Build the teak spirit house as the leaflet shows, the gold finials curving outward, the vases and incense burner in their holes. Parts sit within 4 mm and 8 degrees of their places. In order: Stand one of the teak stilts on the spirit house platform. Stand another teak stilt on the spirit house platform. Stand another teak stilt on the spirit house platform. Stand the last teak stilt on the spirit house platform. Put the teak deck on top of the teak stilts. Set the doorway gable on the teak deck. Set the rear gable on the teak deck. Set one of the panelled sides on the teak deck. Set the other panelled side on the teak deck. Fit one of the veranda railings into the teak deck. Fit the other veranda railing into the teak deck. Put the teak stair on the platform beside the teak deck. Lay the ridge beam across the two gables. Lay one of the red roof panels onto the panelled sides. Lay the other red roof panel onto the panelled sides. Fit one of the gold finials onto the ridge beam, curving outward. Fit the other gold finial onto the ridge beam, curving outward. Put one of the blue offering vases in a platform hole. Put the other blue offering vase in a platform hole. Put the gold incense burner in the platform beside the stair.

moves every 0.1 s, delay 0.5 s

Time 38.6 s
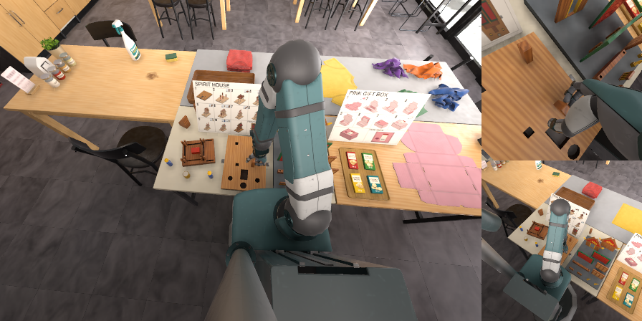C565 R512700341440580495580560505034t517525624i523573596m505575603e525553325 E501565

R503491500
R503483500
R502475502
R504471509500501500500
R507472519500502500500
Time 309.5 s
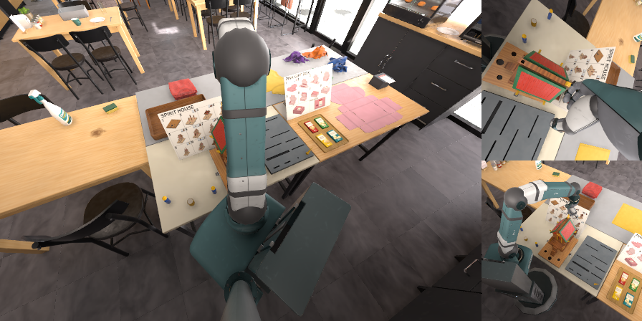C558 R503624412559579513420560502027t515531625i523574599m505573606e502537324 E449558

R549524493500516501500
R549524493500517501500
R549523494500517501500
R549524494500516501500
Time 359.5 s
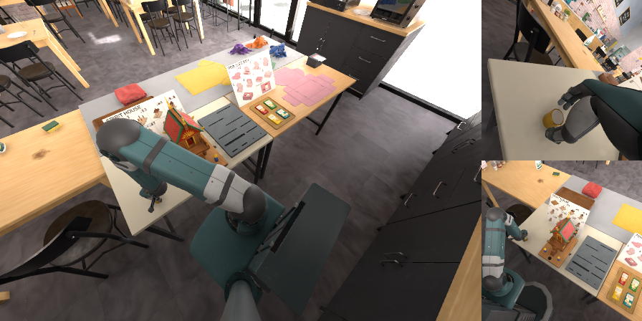C558 R384712321500600500405500531052t515513624i521580626m504580625e432573309 E449558

Rt500506500i500495500m500495500
hold
Ri500495500m500495500
Rt500504500i500494500m500495500
Rt500504500i500494500m500495500
Ri500494500m500495500
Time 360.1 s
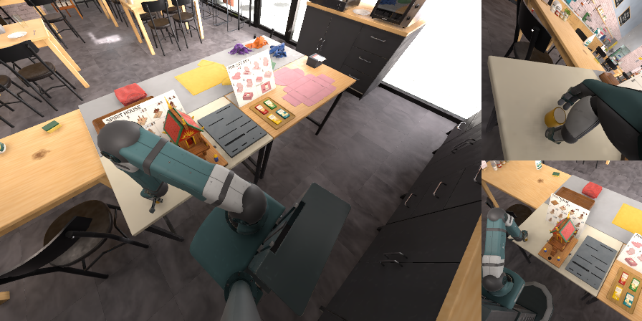C558 R384712321500600500405500531050t515514624i521579626m504579625e432574310 E449558

Rt500503500i500494500m500495500
Rt500503500i500494500m500495500
Rt500504500i500494500m500495500
Rt500499500i500499500m500495500
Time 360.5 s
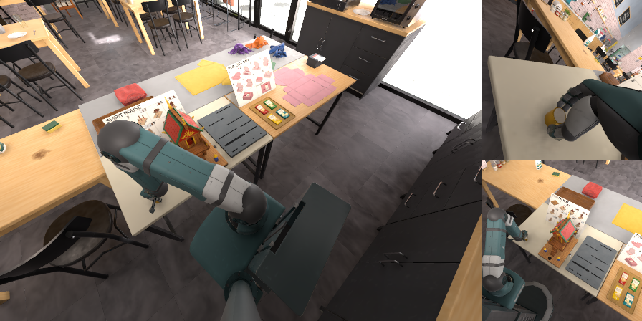C558 R384712321500600500405500531037t515520624i521572626m504572625e432574309 E449558

Rt500501500i500497499m500499500
Rt500506499i500494498m500499499
Rt501513498i500491498m500498499
Rt501516497i499491498m500497499
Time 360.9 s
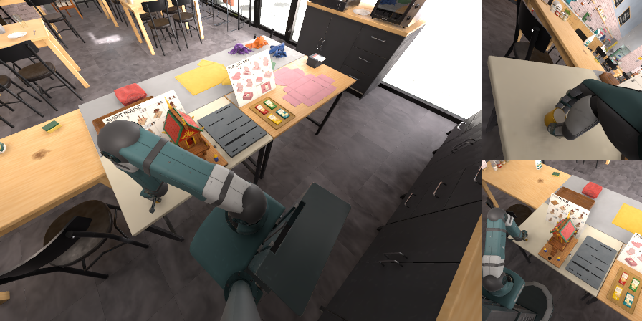C558 R384712321500600500405500531029t515522624i521566626m504566626e432574309 E449558

Rm500496499
Ri499489497m501495498
hold
hold
R500494500
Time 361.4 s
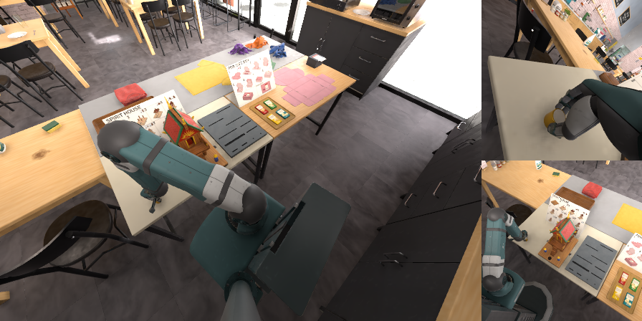C558 R384712321500600500405500531028t515523624i522565626m504565625e432574310 E449558

R500489500
R500485500
R501484500500500499500
R500488500
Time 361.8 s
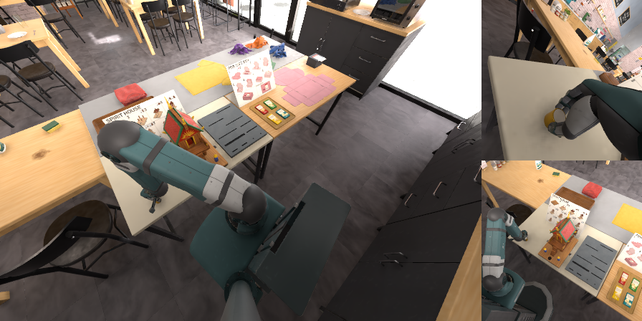C558 R384712321500600500405500531027t515523625i521565626m504565625e432574309 E449558

R500494500
R500498500
R500499500
R500499500
